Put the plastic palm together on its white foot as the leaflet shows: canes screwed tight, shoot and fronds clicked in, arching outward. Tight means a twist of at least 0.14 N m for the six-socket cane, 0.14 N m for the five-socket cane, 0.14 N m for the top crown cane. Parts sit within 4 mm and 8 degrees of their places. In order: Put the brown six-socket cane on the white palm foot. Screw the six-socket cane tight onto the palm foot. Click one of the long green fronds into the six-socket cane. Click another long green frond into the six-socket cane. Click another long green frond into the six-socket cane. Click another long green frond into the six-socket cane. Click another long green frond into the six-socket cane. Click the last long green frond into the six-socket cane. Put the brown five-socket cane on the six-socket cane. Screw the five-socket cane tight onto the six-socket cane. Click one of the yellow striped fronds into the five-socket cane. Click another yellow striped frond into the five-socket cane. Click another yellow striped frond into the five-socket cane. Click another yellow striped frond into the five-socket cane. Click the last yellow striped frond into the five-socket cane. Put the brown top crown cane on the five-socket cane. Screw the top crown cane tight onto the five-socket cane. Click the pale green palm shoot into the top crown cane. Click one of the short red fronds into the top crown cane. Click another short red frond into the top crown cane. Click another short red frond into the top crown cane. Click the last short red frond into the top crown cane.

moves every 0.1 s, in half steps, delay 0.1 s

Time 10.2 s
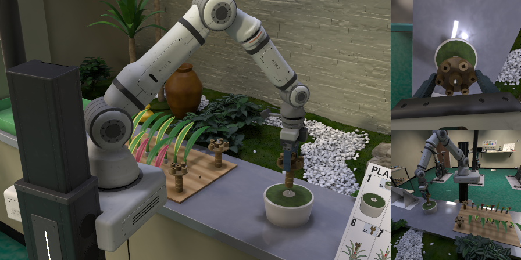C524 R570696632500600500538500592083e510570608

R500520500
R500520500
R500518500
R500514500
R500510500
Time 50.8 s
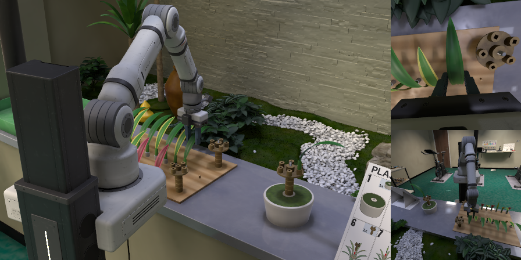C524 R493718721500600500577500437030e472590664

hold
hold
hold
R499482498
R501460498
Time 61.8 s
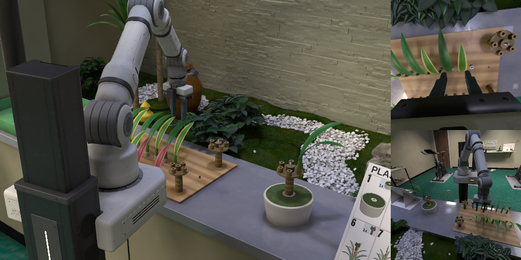C524 R479697732500600500576500436039e461580661

R478508518
R491502506501498502500
R498500501
hold
R500500500
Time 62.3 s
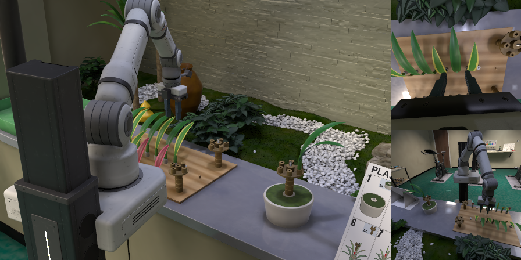C524 R475699736500600500578500437039e459584664

R500504500
R500514500
R500530500
R500548500
R500558500
R499558498
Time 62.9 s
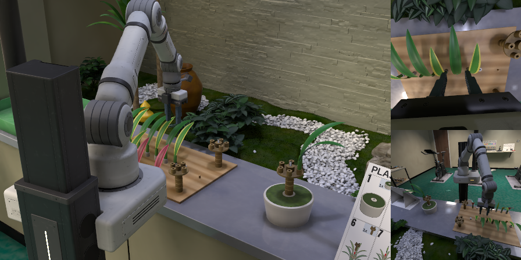C524 R475705736500600500578500437039e459587666

R499550498
R500540500
R500530500
R500518500
R499510498
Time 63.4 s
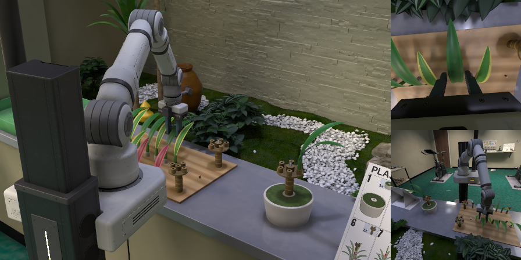C524 R475717736500600500578500437039e460595670

hold
R500504500
R500504500499502498461
hold
hold
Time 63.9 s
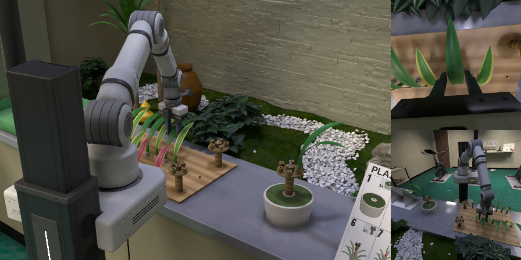C524 R475718736500600501577500437039e460596670

hold
hold
hold
hold
hold
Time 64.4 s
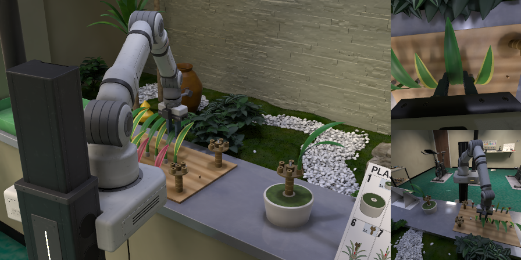C524 R475718736500600501577500436028e460596670

R499482498
R501460498
R501426498500502500500
R504406493500508500500
R519396476500522500500
R535400453500536500500
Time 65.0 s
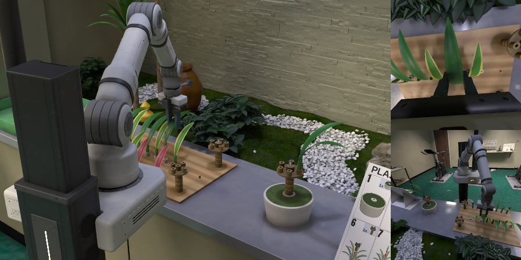C524 R475705735501600501575500434028e459587666

R554414430500548500500
R564428415499554498500
R574442404499558498500
R577454399499562498500
R578464397499566498500
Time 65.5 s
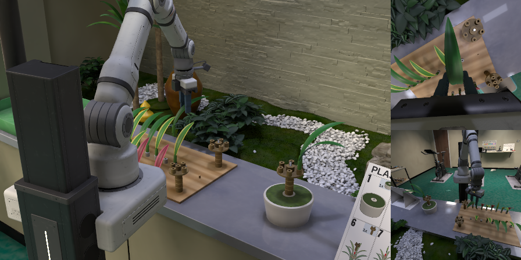C524 R489684717502600501541501409028e464566648

R578468397499568496500
R578474395499570496500
R578478395499572496500
R580482394499572496500
R580484396497572497500
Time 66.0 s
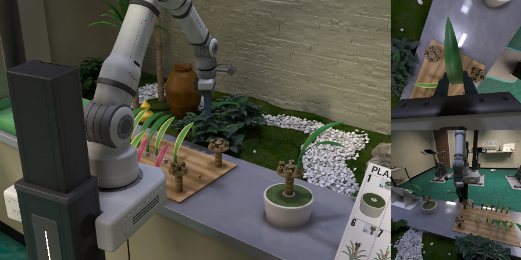C524 R510676689504600500480501402028e471555631

R580486396497574497500
R580488394497574497500
R579490392497572497500
R580490394497570497500
R580492394496570499500
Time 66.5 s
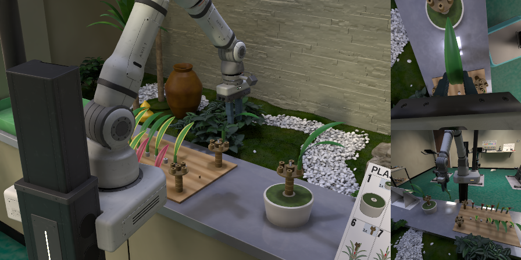C524 R531672661505600496424501436028e478551617

R580494394496568499500
R581498392496564499500
R581498392496560499500
R580498394496556499500
R575500401498550499500
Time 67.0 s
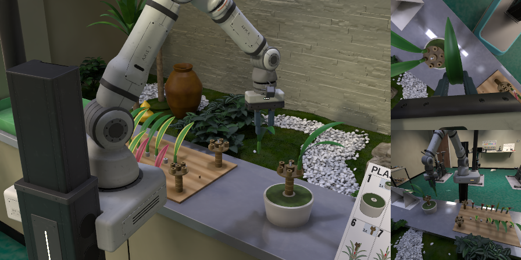C524 R551671633501600491400500490028e488552606

R564502415498540499500
R554502430498528499500
R537502451498518499500
R525500469498512499500
hold
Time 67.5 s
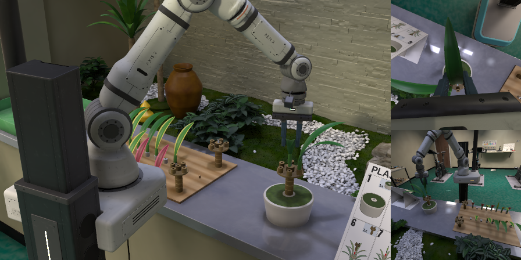C524 R566671612498600490403500523028e497556598

R505500497500502500500
hold
R500500500
hold
R497502503
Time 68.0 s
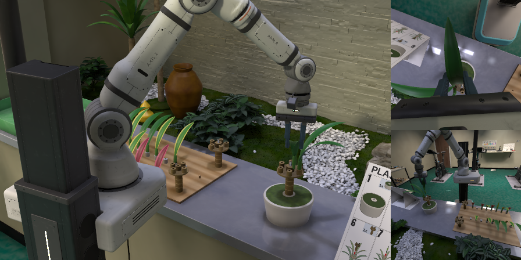C524 R568671611498599490403501526028e498556597

R493502506
R491504506
R491504506500502500500
R491506506
R493506506
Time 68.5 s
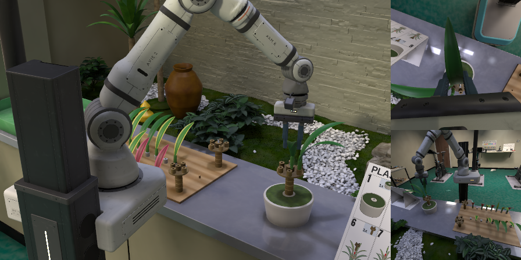C524 R566672612498599490404501527028e498556597

R495504503
R497504503
R498506501
R498510501
R500512500
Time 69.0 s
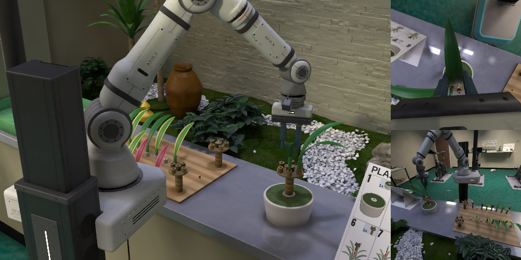C524 R565674613498599490404501527028e498556598

R500510500
R500510500498500501500
R500512500
R500512500
R500512500
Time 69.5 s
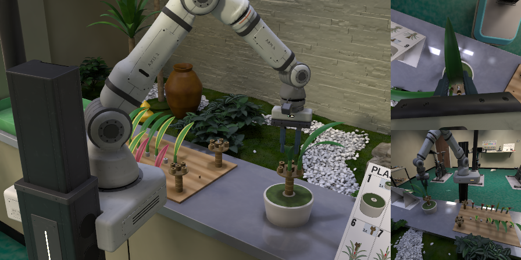C524 R565677613498599489404501527028e500557599

R500512500
R500514500
R500520500
R501524502
R502500501
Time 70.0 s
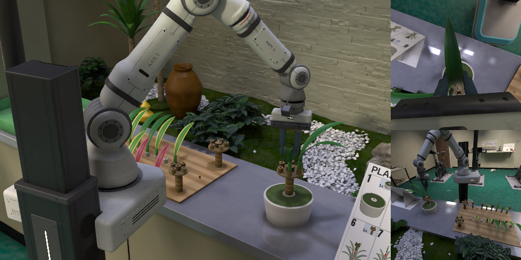C524 R565678613498599489404501527028e500558599

hold
hold
hold
hold
hold
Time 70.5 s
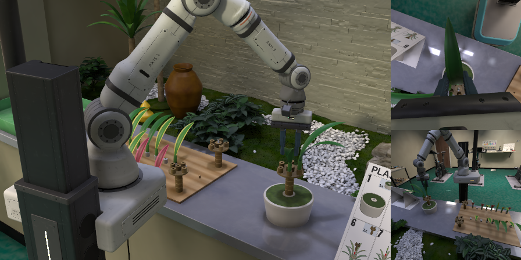C524 R565678613498599489404501527028e500558599

R501496502
R501492502
hold
hold
R500496500
R500500500
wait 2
R501500502502500499518
hold
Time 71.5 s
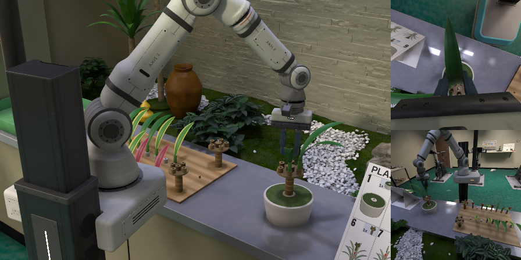C524 R565678613498599489404501527028e500558599

hold
hold
hold
hold
R500490500
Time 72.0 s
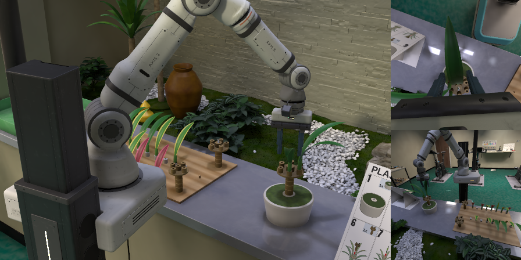C524 R565678613498599489404501527046e500558599

R499474498
R497452503500498500500
R494434508500494500500
R480432526500484500500
R460446552500474500500
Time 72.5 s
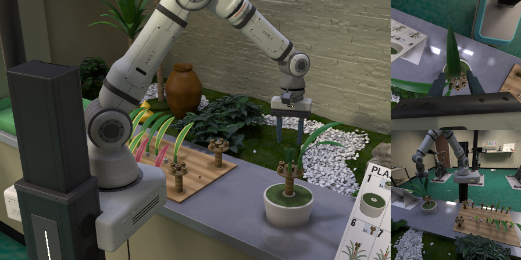C524 R564667614498599489403501524046e495554598

R438468578502466499493
R424486597502458501500
R418500604502450501500
R417510607502444501500
R417518607502442501500
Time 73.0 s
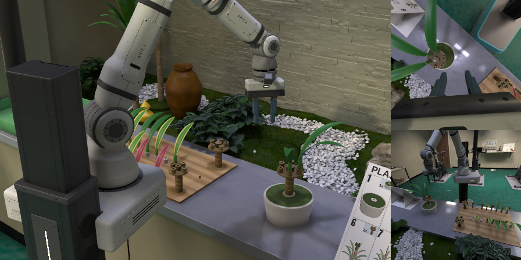C524 R547661637502600491401501486039e482548604

R416522605502440501500
R418524604503436503500
R418526604503434503500
R419530606503434503500
R419532606503432503500
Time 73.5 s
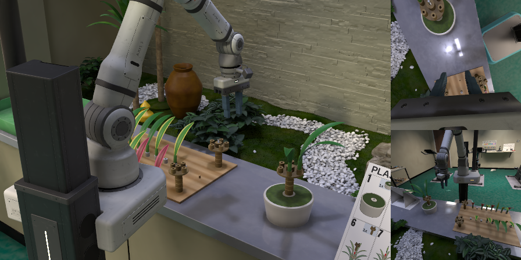C524 R525667665505600494424500435039e474548615

R418532604503432503500
R419532602503432503500
R419534602503432505500
R420536604503432505500
R420538604501432504500
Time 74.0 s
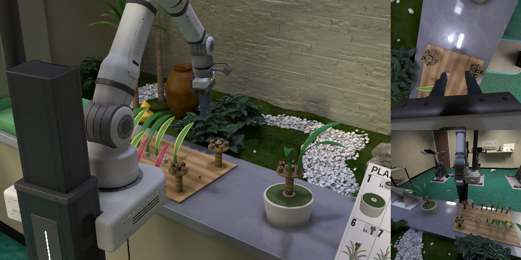C524 R503676692505600499476500403039e468554630

R418538604501434504500
R418538604501434504500
R420540604501436504500
R419540602501440502500
R418542603501442502500
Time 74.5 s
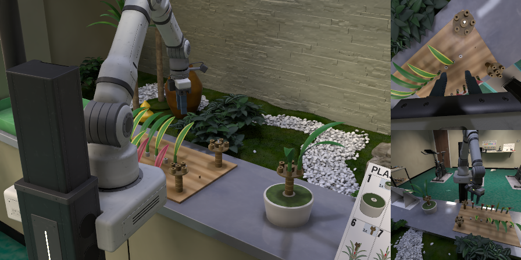C524 R482685719502600500534499406039e461566649

R419542602501446504500
R423542599499452504500
R430538589501460502500
R441532574501468502500
R457522555501476502500
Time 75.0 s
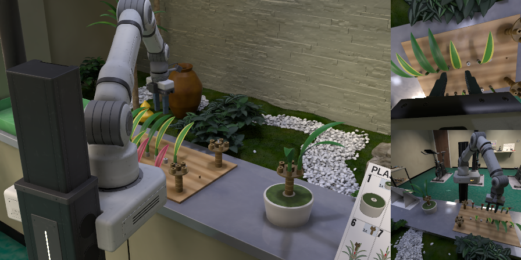C524 R462696744500600500571500429039e452584665

R471516539500486500500
R483510523502492499500
R494504508
hold
hold
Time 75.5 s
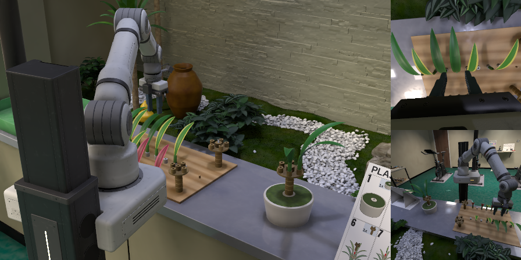C524 R456699751500600500578500437039e448593671

R500500500
R500506500
R500516500
R500534500
R499552498
R499560498
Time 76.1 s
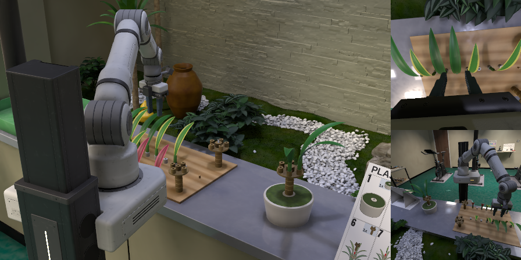C524 R456702751500600500578500437039e448595672

R498556501
R498548501
R500538500
R500526500
R500518500
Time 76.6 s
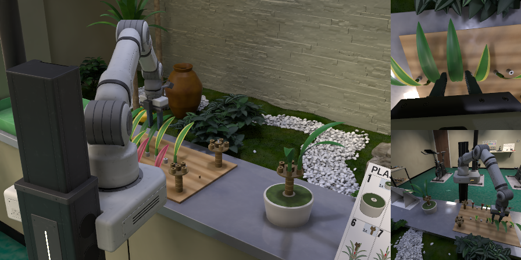C524 R456716751500600500578500437039e449604675

R500510500
hold
hold
R499500498500500500461
hold
